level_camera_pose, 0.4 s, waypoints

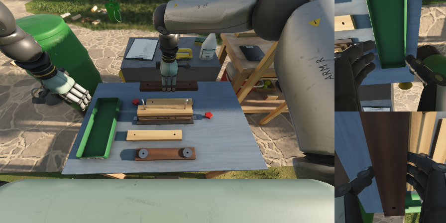R 8 457 475, 0 100 0, 2 0 -100, 50, tips 0 -34 144, 23 33 146, 0 33 147, -23 33 146. L -374 402 314, 0 100 0, -99 0 15, 54, tips 0 37 145, 23 -35 147, 0 -35 147, -23 -35 147. Base. Head 0 56. Camera 655, 0 83 56, 100 0 0
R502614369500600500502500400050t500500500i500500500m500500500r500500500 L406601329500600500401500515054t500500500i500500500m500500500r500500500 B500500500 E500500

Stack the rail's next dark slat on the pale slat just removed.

R504637376500600500502500400035t500533488i500482496m500481496r500481496 L406600328500600501401500515054t500501500i500499500r500501499
